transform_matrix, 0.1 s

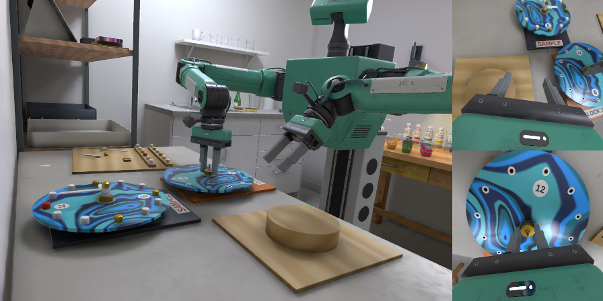R 541 16 56, 0 0 -100, 50 -87 0, 28. L 508 270 140, 64 -17 -75, -26 -97 0, 70. Base. Camera 962 800 292, -51 -84 -19, -86 50 8
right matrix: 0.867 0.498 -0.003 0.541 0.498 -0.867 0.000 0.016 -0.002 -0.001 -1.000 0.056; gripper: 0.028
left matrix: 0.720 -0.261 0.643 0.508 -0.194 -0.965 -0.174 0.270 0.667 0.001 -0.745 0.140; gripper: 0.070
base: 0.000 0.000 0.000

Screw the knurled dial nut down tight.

right matrix: 1.000 0.015 -0.003 0.542 0.015 -1.000 0.000 0.016 -0.003 0.000 -1.000 0.056; gripper: 0.019
left matrix: 0.721 -0.261 0.642 0.508 -0.194 -0.965 -0.174 0.270 0.666 0.001 -0.746 0.139
